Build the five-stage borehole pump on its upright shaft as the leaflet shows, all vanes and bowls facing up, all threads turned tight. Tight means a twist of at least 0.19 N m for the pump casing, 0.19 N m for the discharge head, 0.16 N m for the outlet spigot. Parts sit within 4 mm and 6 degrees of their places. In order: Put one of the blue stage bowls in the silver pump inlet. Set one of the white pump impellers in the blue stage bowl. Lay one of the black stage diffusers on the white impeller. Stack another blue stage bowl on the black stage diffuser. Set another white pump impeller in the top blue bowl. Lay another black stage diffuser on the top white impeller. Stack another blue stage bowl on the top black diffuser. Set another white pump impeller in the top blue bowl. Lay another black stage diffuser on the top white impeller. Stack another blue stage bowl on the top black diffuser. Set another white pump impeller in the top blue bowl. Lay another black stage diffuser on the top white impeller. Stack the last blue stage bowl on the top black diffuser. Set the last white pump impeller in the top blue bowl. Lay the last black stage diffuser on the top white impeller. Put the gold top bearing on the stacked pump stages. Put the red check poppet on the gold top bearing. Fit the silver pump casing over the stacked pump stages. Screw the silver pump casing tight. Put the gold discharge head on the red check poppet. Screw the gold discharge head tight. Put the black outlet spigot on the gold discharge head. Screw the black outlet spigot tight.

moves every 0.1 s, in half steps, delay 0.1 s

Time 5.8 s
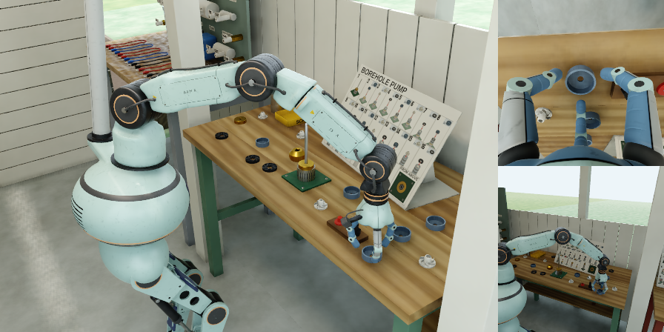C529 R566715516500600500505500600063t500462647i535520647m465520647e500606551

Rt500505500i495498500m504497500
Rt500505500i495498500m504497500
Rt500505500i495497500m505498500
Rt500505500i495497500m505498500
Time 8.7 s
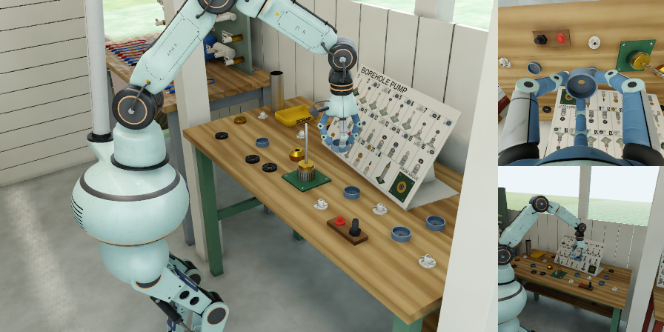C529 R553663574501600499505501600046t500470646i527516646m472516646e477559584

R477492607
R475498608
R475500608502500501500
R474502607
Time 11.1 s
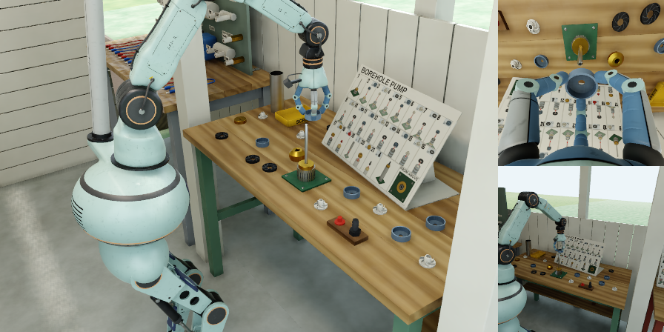C529 R540662622500600500505500600046t500470646i527516646m472516646e468555603

R469504481
R486502492
R498506499
R500514500
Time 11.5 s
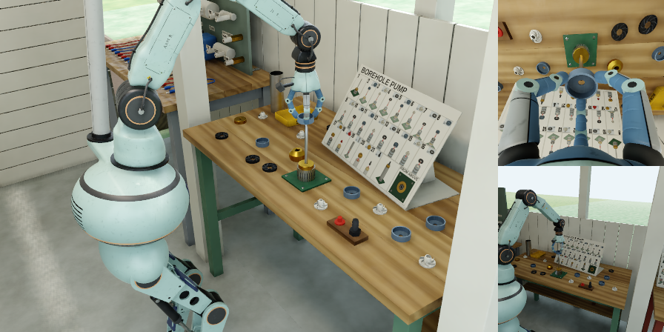C529 R535663619501600500505500600046t500470646i527516646m472516646e464552601

R500518500
R500520500
R500534500
R500552500
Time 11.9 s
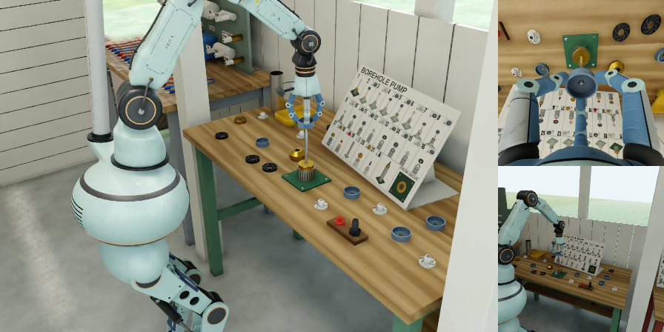C529 R535668619500600500505500600046t500470646i527516646m472516646e466553601

R500574500
R500592500
R500584500
R500566500
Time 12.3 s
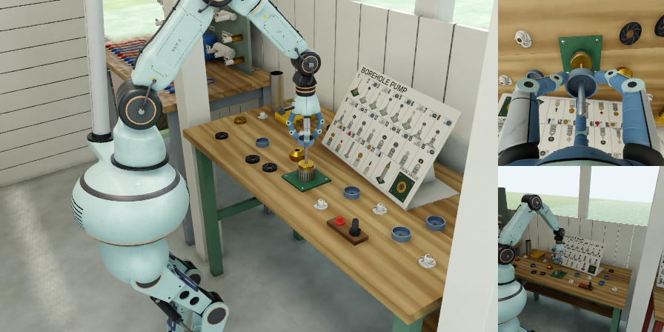C529 R534684619500600500504500600046t500470646i527516646m472516646e473559604

R500540500
R500524500
R500510500
hold
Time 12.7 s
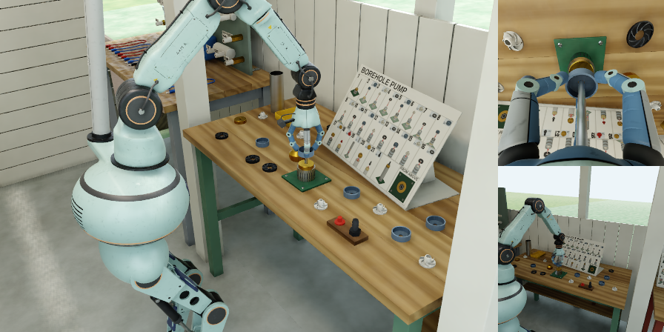C529 R535692619500600500504500600046t500470646i527516646m472516646e479564605

hold
R500498500t500505498i494496498m506497498
R500494500t500501500i499500500m501500500
R500484500t500498500i502501500m498501500
R500472500t500496500i503502500m497502500
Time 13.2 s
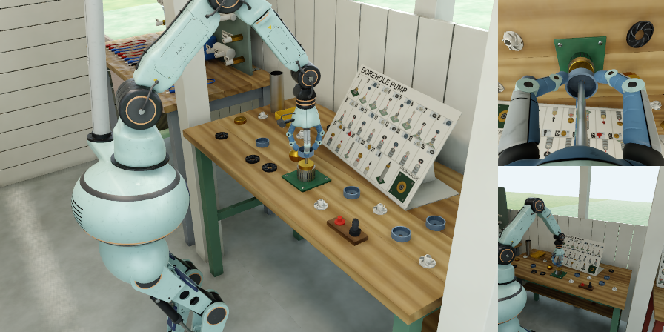C529 R535692619500600500505500600047t500470646i528516646m472516646e478564605

R500454500t500492500i506503500m494503500
R500436500t500493500m495503500
R500416500i503502500m497502500
R501404496
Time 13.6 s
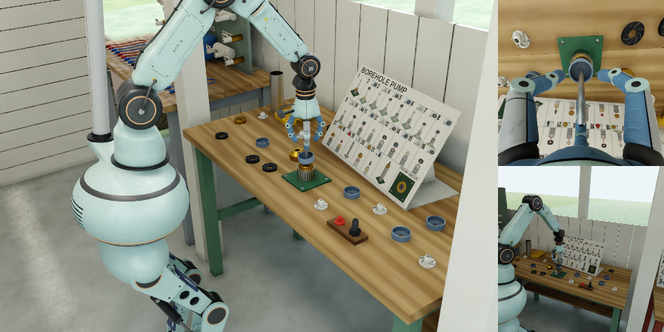C529 R535680619501600500505500600061t500462647i534519647m466519646e471557603

R504414472
R508434448
R513480429
R515528420
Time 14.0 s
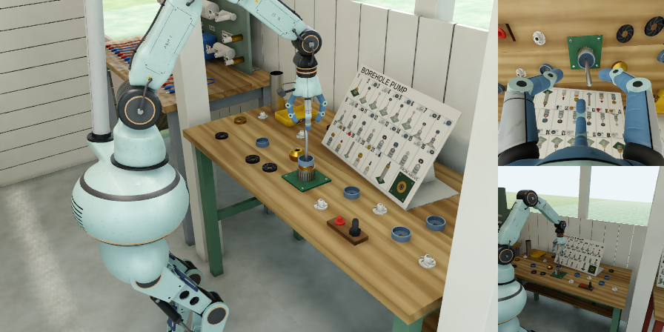C529 R536664611501600500505500600062t500461647i534520647m466520646e465552598

R514560424
R512574430
R511582437
R510584442
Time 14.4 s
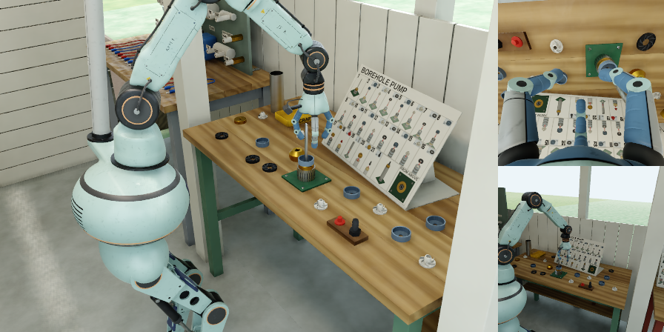C529 R538675597500600500505500600062t500461647i534520647m466520646e472556594

R509586443
R509584446
R508574455
R506558464
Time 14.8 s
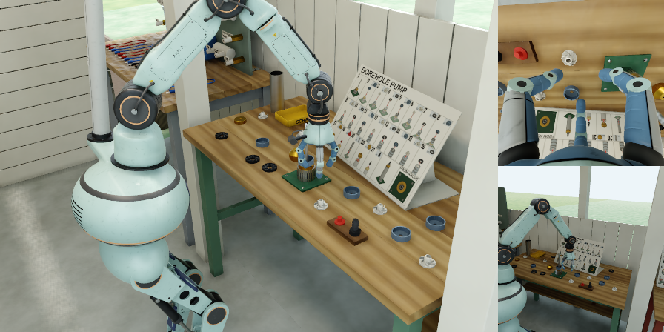C529 R540693585500600500504500600062t500461647i534520647m466520646e483565589

R504538475
R502522484
hold
R500502500
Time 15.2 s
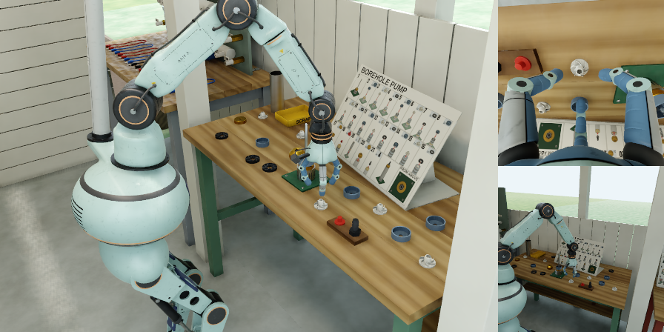C529 R541702579500600500505500600062t500461647i534520647m466520646e488571586

hold
hold
R500514500t500506500i495497500m505497500
R500528500t500512500i490494500m510494500
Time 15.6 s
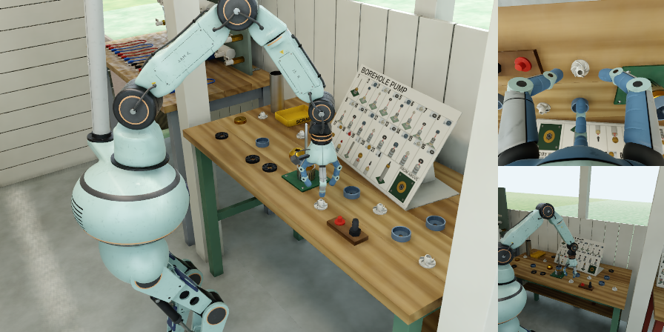C529 R541702579500600500505500600062t500461647i534520647m466520646e488571586

R502536501t500512500i490494500m510494500
R500540500t500512500i490494500m510494500
R500536500t500505500i496497500m506497500
R500528500t500505500i495497500m504498500
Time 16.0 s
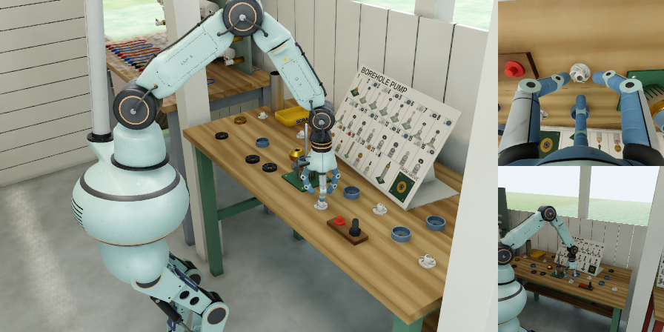C529 R541711579500600500505500600035t500475647i523513647m477513646e493577586

R500518500t500501500i499499500m501500500
R500510500t500504498i495497498m504497498
R500504500t500501500i498499500m503498500
Rt500503499i495498498m504498499
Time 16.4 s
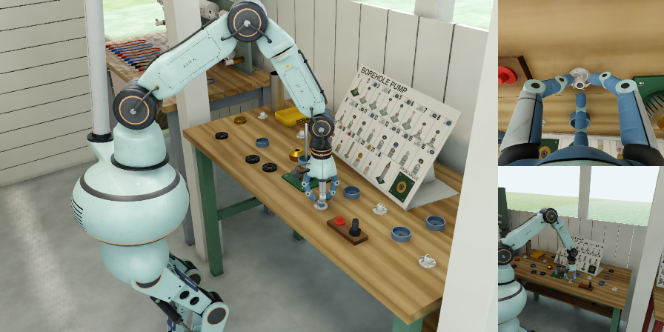C529 R541714579500600500505500600029t500478646i520511646m480512646e494578586

Rt500506498i492496497m507496497
Rt500499501i501501501m499501501
Rt500502502i499499502m501499502
Rt500501502i500500502m500500502
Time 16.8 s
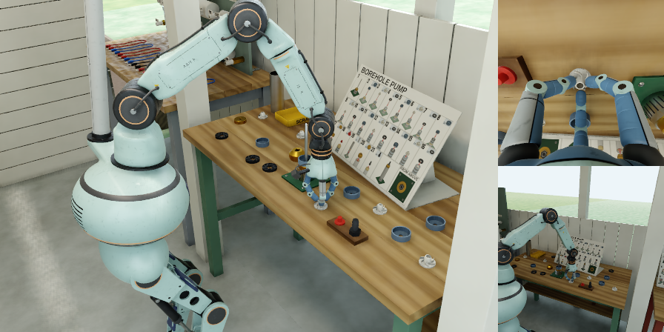C529 R541714579500600500505500600018t500483645i514508644m485509644e494578586

Rt500505500i497498500m503498500
Rt500506500i496497500m505497500
Rt500506500i496498500
Rt500503500i496498500m504498500
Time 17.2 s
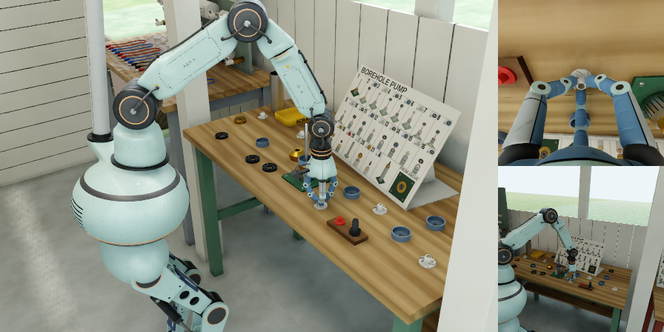C529 R541714579500600500505500600015t500485647i514508646m486508646e494578586

Rt500503498i497498498m503498498
Rt500506496i493495495m507496495
Rt500509495i489493493m511494493
R500496500
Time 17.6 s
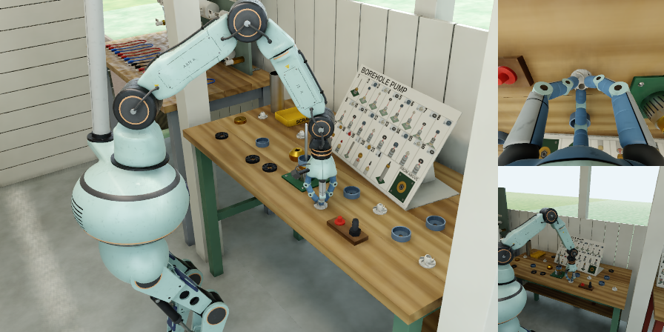C529 R541714579500600500505500600011t500487646i512507646m488507646e494578586

R500486500
R499472502m509495495
R499456504
R496438518
